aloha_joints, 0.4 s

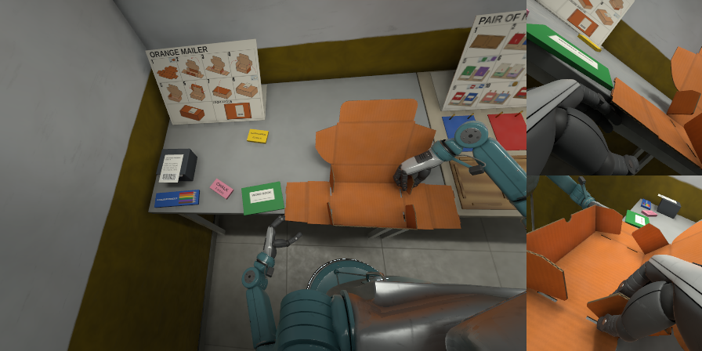R joints 48 21 -41 81 82 -93 -42, 428 -86 862, -37 1 -93, 3 100 0, 1, tips 15 36 125, 21 51 126, 5 53 126. L joints -32 12 20 98 127 -48 -34, 299 276 795, 43 -88 -18, -90 -44 0, 44, tips 15 -17 125, 21 -76 125, 4 -76 125. Torso joints 305. Base. Camera 149 251 1648, 37 16 -91, 5 -99 -15
[-0.564, 0.201, 0.354, 1.704, 2.225, -0.832, -0.599, 0.46, 0.015, -0.017, 0.125, 0.021, -0.076, 0.125, 0.004, -0.076, 0.125, 0.840, 0.370, -0.708, 1.419, 1.429, -1.618, -0.728, 0.01, 0.015, 0.036, 0.125, 0.021, 0.051, 0.126, 0.005, 0.053, 0.126, 0.305, 0.000, 0.000, 0.000]

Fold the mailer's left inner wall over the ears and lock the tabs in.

[-0.564, 0.201, 0.354, 1.705, 2.225, -0.832, -0.600, 0.46, 0.015, -0.017, 0.125, 0.021, -0.076, 0.125, 0.004, -0.076, 0.125, 0.799, 0.398, -0.710, 1.506, 1.392, -1.575, -0.724, 0.00, 0.020, 0.072, 0.106, 0.019, 0.028, 0.113, 0.005, 0.041, 0.118, 0.305, 0.000, 0.000, 0.000]
